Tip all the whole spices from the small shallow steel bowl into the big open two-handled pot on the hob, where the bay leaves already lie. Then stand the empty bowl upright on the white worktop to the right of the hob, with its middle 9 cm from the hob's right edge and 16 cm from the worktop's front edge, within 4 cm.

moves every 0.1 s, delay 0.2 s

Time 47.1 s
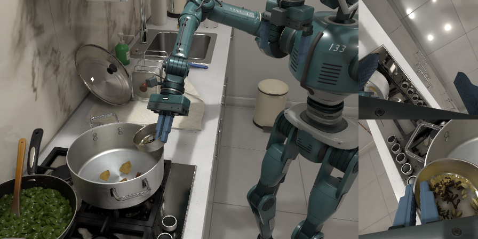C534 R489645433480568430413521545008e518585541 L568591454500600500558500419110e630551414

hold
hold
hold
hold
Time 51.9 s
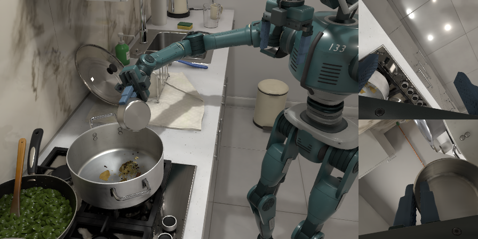C534 R465627452482512402529595506008e517628568 L568591454500600500558500419110e630551414

R530501522513489529500
R531503523513490528500
R531505524513490528500
R531508526514489528500
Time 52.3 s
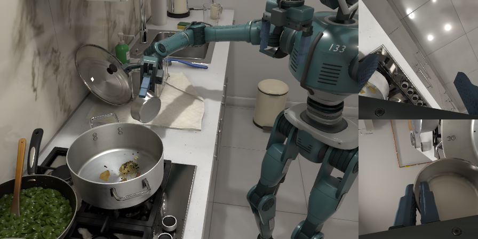C534 R478626460489524404485595526008e519622580 L568591454500600500558500419110e630552414

R531510527514489528500
R532513530513489528500
R532515532513490528500
R532521534513490528500
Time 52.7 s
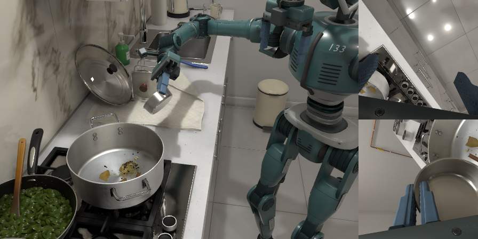C534 R491630471490539408444574538008e524617591 L568591454500600500558500419110e630552414

R530528535514489528500
R525540531513489527500
R518552523512490526500
R510561513511492523500
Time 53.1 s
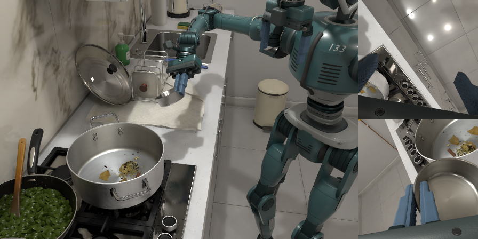C534 R504639486483550415415536538008e534614605 L568591454500600500558500419110e630552414

R502563504510493519500
R497564497507494514500
R495563494504497508500e486522481
R494559493e488525480
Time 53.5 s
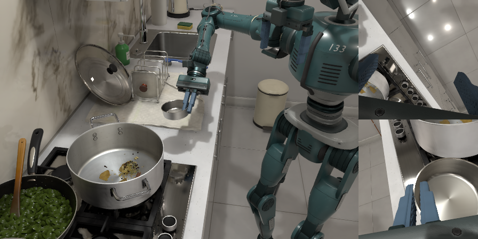C534 R508663492475556421404499530008e537616608 L568591454500600500558500419110e630552414

R493551492e492528482
R496540494501500501500
R498525497
R499513499
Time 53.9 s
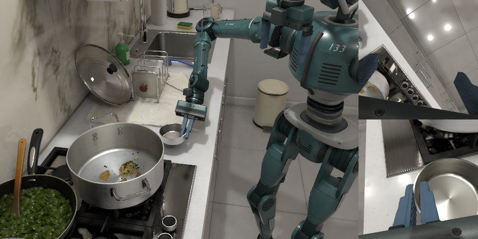C534 R506687489473557422404492527008e532626600 L568591454500600500558500419110e630551414

R499507500500500500500
R499504500
hold
hold
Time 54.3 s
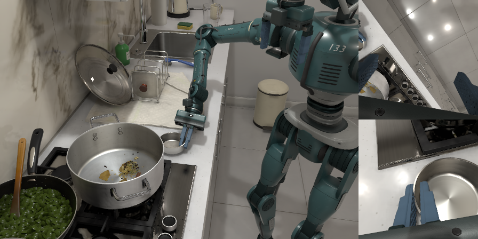C534 R505695488472557423404491527008e532631598 L568591454500600500558500419110e630552414

R499500500500500500500
hold
hold
R500500500
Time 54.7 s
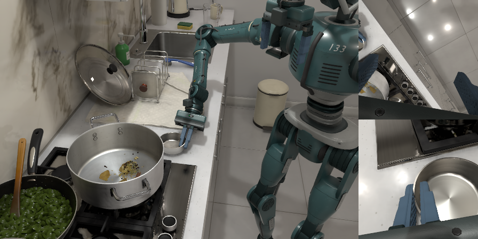C534 R505695488472558423404490527008e532631598 L568591454500600500558500419110e630552414

hold
R500501500500500500516
hold
R500500500
hold
R500498500500500499521
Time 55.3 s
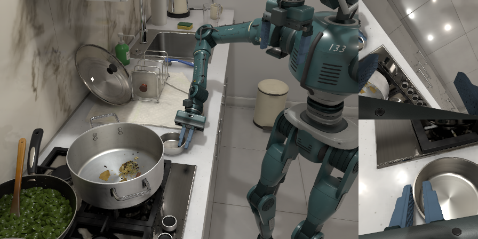C534 R505695488472558423404490527019e532632598 L568591454500600500558500419110e630552414

R501495502499500499500
R502488504499500499526
R504478507
R505469510500500500521
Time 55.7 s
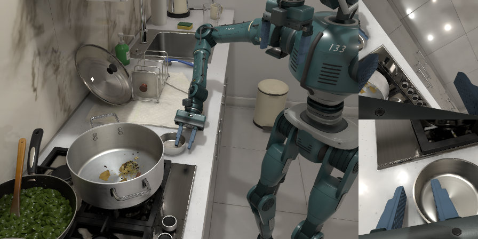C534 R505694488473557423404491527041e532631598 L568591454500600500558500419110e630552414

R509463512
R511461515500500500517
R513461516
R514463516500500500517
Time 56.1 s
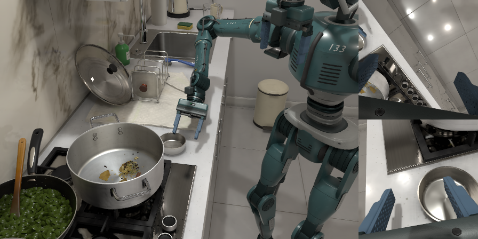C534 R508682492473557423404491527071e534622604 L568591454500600500558500419110e630552414

R515465516
R514470514500500500517
R510479510
R506488506
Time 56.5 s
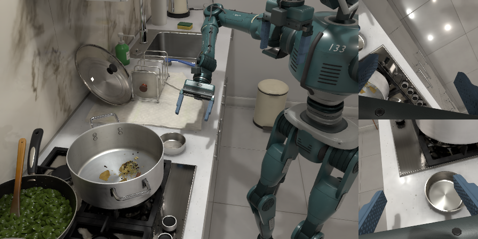C534 R514667499473557423404491527097e542612612 L568591454500600500558500419110e630552414

hold
hold
hold
R500500500
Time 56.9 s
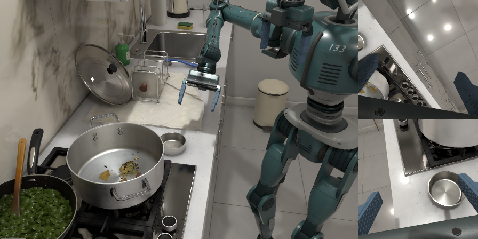C534 R517660502473557423404491527110e546609616 L568591454500600500558500419110e630552414

hold
hold
hold
hold
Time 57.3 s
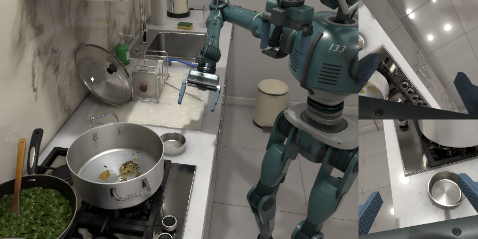C534 R517660502473557423404491527110e546609616 L568591454500600500558500419110e630552414

hold
hold
hold
hold
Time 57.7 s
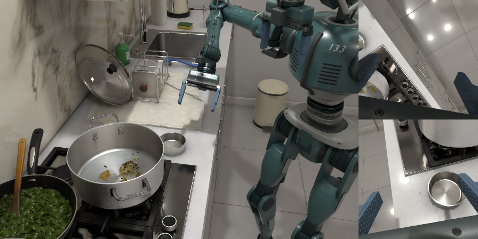C534 R517660502473557423404491527110e546609616 L568591454500600500558500419110e630552414

done
